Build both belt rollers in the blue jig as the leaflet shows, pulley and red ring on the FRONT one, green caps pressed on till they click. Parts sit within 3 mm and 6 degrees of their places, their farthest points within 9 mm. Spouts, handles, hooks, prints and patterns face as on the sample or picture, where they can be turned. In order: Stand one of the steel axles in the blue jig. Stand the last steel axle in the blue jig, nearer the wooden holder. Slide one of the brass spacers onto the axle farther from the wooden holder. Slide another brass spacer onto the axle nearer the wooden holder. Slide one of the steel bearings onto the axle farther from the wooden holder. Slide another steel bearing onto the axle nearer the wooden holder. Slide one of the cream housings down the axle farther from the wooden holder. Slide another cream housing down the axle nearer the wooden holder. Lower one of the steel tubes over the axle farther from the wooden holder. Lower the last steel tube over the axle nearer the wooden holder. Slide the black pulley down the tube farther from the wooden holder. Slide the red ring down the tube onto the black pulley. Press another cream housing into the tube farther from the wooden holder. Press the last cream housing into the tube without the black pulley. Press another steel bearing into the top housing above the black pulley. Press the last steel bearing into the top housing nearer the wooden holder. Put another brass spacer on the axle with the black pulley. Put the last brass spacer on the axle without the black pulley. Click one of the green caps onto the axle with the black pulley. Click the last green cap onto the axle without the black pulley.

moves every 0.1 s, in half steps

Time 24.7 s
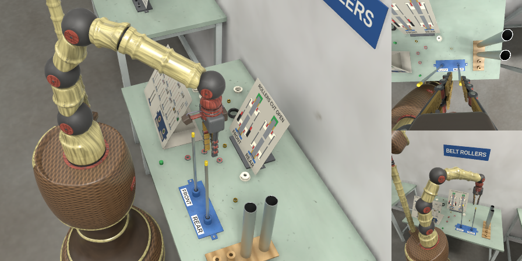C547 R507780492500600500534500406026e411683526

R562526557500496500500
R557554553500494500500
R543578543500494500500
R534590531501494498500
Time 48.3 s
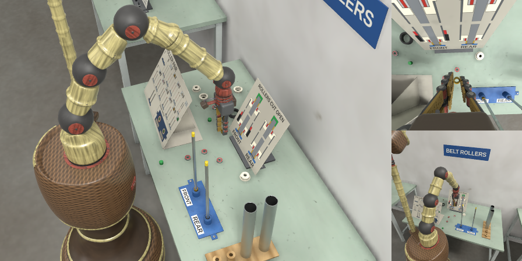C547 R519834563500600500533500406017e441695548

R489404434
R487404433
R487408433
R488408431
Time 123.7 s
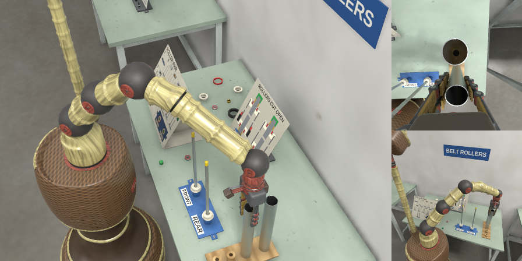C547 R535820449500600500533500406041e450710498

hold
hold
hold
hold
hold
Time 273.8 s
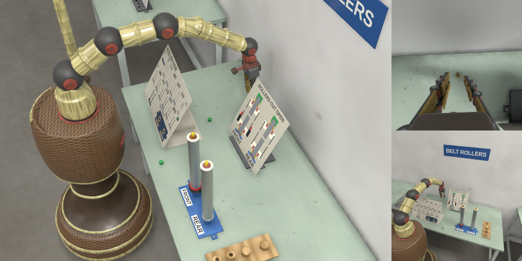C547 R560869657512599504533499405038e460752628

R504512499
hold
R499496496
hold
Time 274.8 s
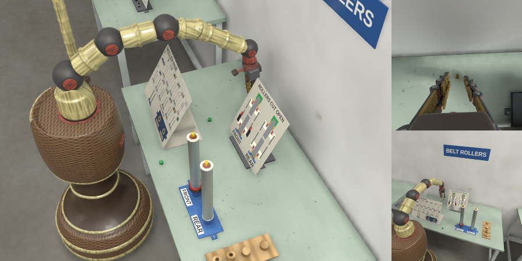C547 R561871657513599504532500405038e461753628

hold
hold
R499504497
R497516495
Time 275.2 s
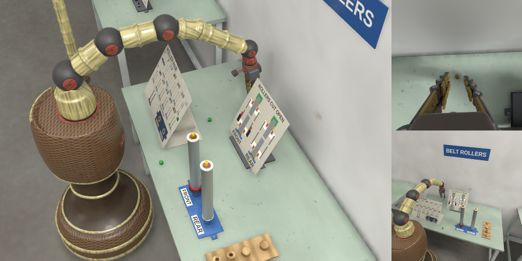C547 R561872657513599504532500405038e461754628

R498534493
R498542493500500500487
R497538495
R499522497501500498500
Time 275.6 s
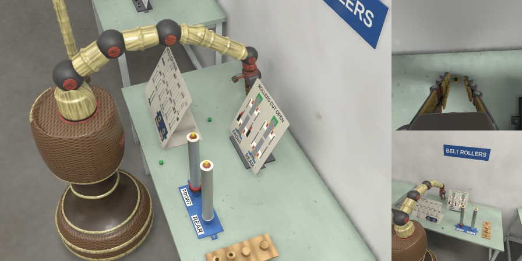C547 R561881656513599504532500405038e463759628

R497508497
hold
R497498497500500500477
hold
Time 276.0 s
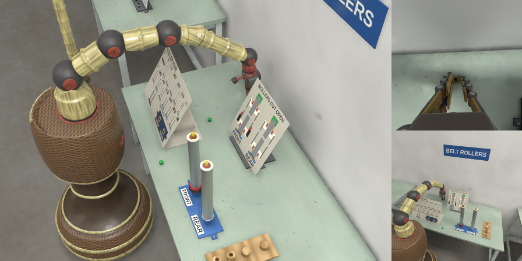C547 R561881656513599504532500405018e463760627

hold
hold
hold
hold
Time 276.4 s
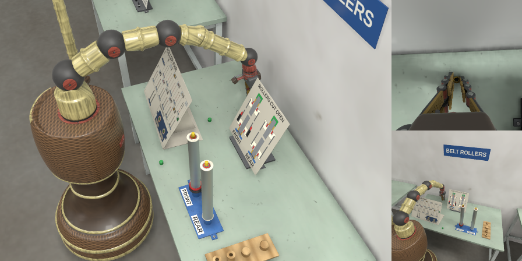C547 R561881656513599504532500405016e463760627

hold
hold
R498484499
R496468499
R490440493
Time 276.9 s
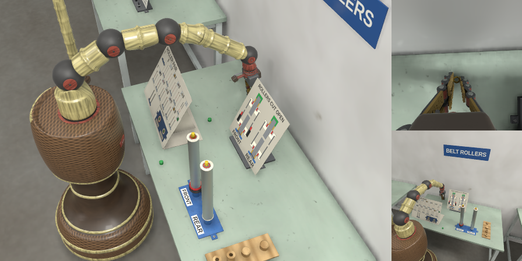C547 R561878656514599504532500405016e462758627

R479420481
R468406469
R458406460
R454408452
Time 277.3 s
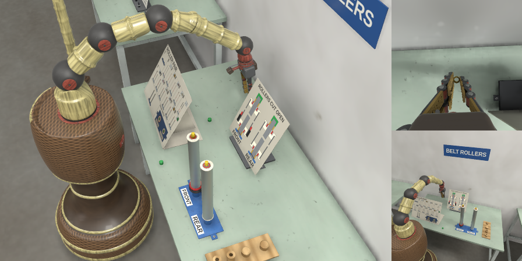C547 R555862650514599505532500405016e456740623

R454410446
R456414440
R455416436
R456418432
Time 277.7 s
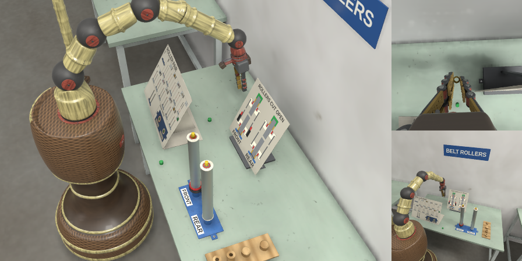C547 R545844638514599505533500405016e445723616

R457420430
R460424427
R463424424
R467428418
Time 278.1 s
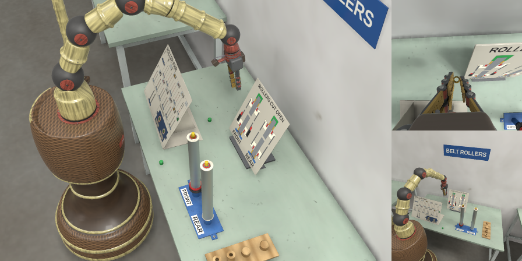C547 R536826621514599505532500405016e435710608

R470430415
R470432413
R473432410
R476436409
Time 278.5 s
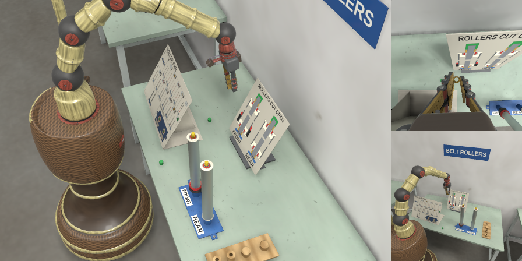C547 R530812603514599505533500405016e426701600

R479440406
R477442405
R478442403
R478444401498500499500
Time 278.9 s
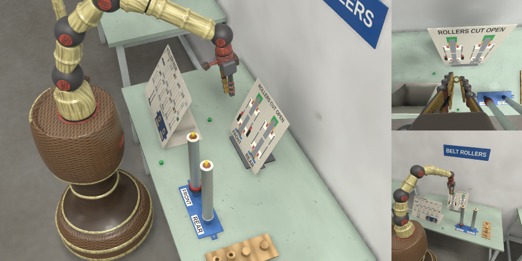C547 R526801583514599505532500405016e419696592

R480446402
R480450402
R481452400
R481454400
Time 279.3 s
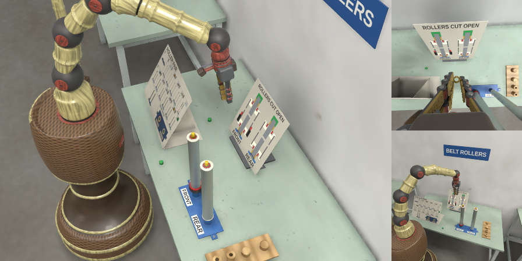C547 R522791562514599505533500405016e415694585

R481454400
R479456399
R480458397
R477462399
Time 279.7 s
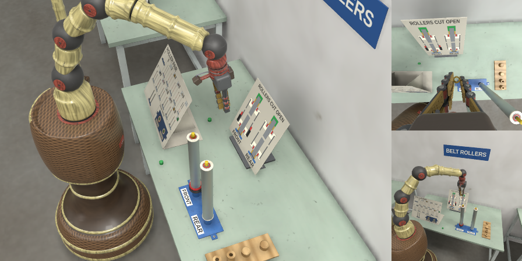C547 R518782540514599505533500405016e413693578

R477462399
R475464398
R473468399
R473470399
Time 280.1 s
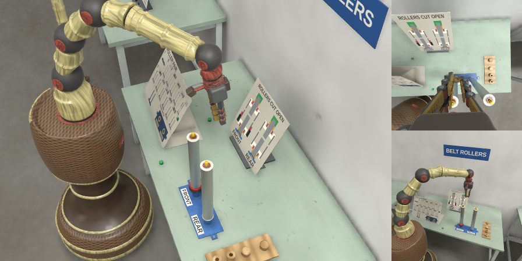C547 R513775518514599505533500405016e413695569

R471476399
R471484397
R471492399
R472510409
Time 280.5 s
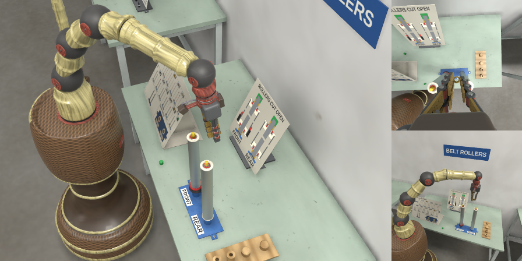C547 R507773496514599505533500405016e414699558

R473524425
R481526452
R490520478
R495510496
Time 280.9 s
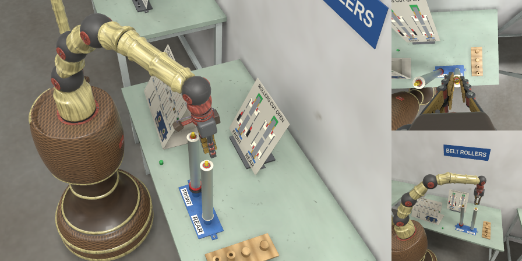C547 R504779486514599505532500405016e415703552

hold
hold
hold
hold
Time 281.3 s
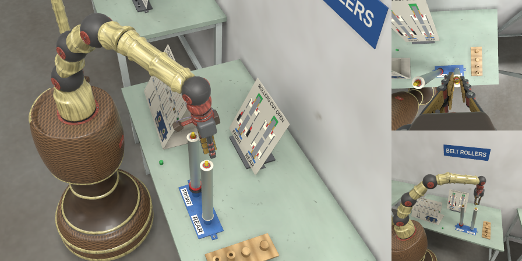C547 R504779486514599505532500405016e415703552

hold
R498496506
R500496508
hold
hold
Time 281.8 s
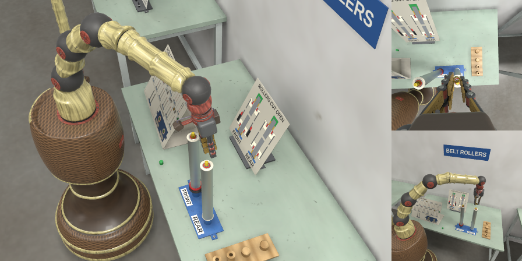C547 R504779487514599504532500405016e415702552

hold
hold
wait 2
R491504501
R486512498
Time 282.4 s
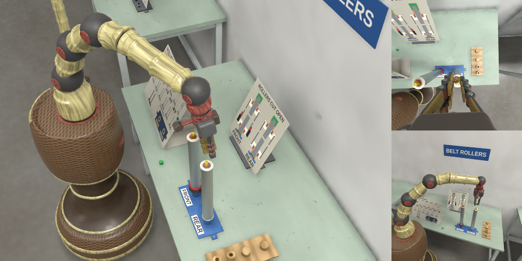C547 R503780487514599504532500405016e415702552

R479520493
R476526490
R481522494
R490514499
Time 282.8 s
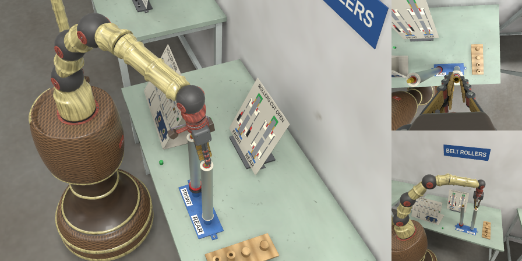C547 R500785485514599505532500405016e413702552

R497516503
R499522504
R497522503
R497516503
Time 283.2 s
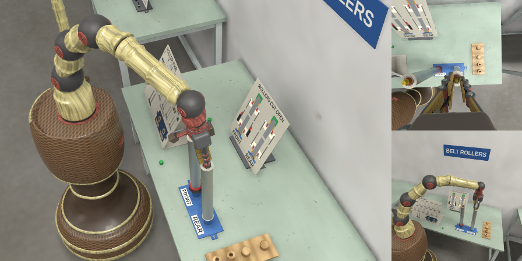C547 R500790485514599505532500405016e413703551

R497508503
hold
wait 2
R499500502500500500512
hold
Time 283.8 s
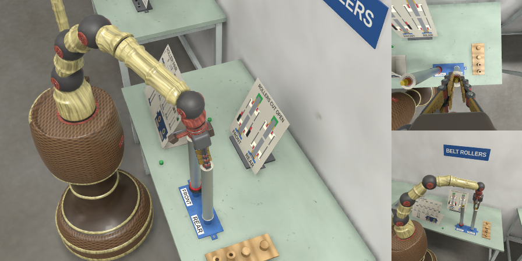C547 R500791485514599504532500405016e413703551

R497500503
hold
hold
hold
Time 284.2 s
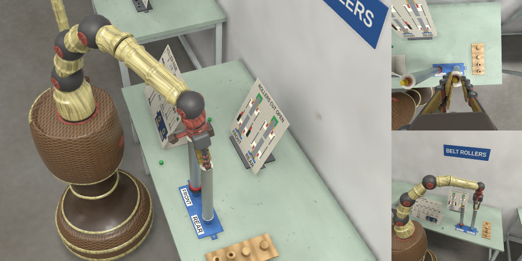C547 R500791485514599504532500405027e413703551

hold
hold
hold
hold
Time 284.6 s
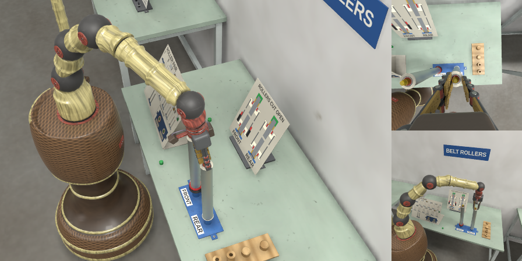C547 R500791485514599504532500405028e413703551

R499486504
R496470505
R486446512
R471430525500500500511
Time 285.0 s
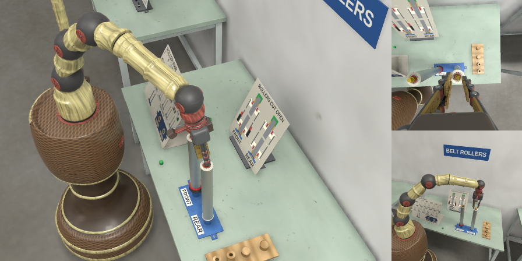C547 R498784486514599505532500405028e412701553

R449434549499500502500
R432454569e450446554
R427486580499500504500
R430514583498500508500
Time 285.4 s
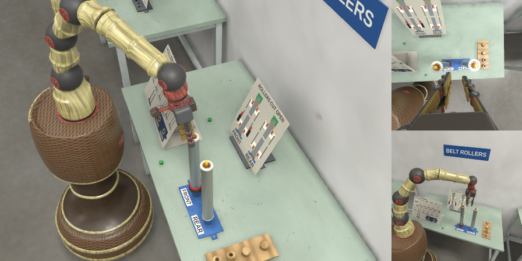C547 R484777500512599503532499405032e400689564

R435542582499500510500
R441552576497500510500
R445562575497500510500
R446568573498500512500
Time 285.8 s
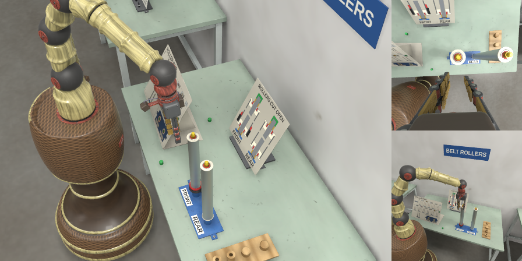C547 R472790517506600501532499405039e391685575

R450572572498500512500
R454574567497500510500
R456578566497500510500
R459580565499500510500
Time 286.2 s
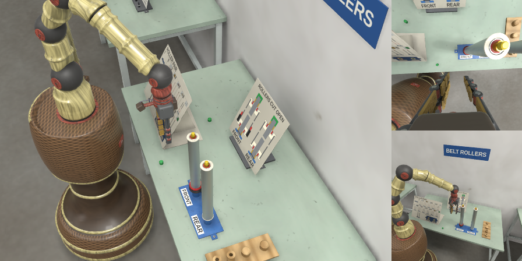C547 R464805529499600498532499405039e388685581

R461584563499500510500
R466586561497500510500
R469590559498498508500
R470590558498500508500
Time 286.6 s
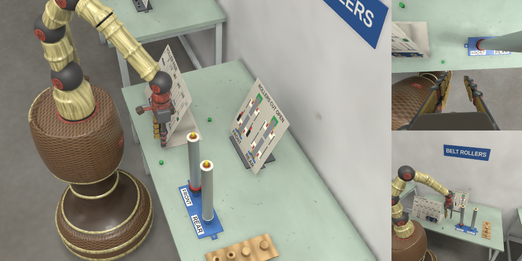C547 R456827544491600496533499406039e391688582

R473592554498500508500
R478594552
R483596549501500503500
R483598547
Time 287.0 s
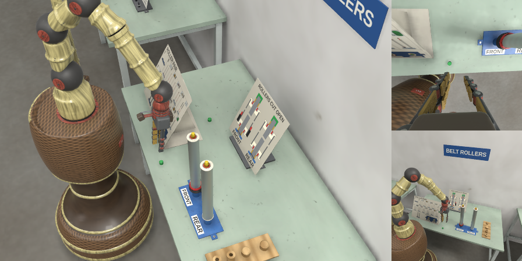C547 R452848555487599495533500405039e401694582

R486600544
R488596538
R493580529
R497562518
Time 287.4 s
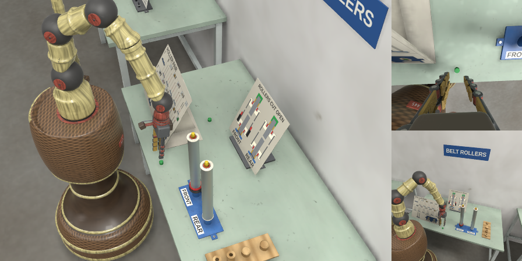C547 R450867562487599495533500406039e414704581

R501536509
R501514503
hold
R496498499
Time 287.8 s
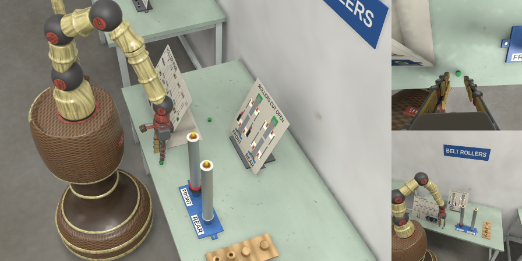C547 R450871563487599495533500406039e417707580

hold
hold
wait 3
R499498497
hold
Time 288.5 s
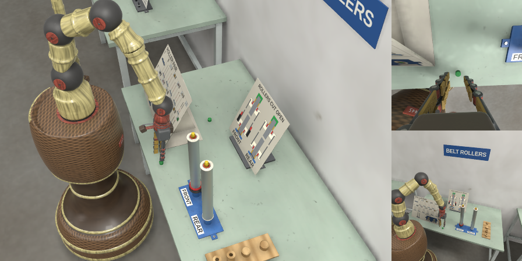C547 R450871563487599495533500406039e417707580

hold
hold
R499506496
R500520492
R500538492
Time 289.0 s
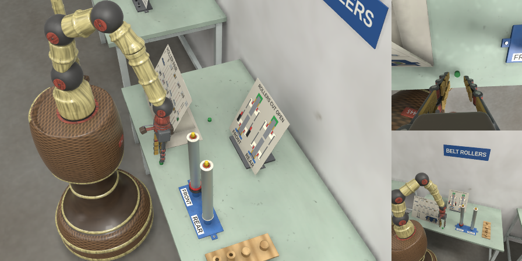C547 R450873562487599496533500405039e419709579

R502548494498500499487
R499538497
R498522499
hold
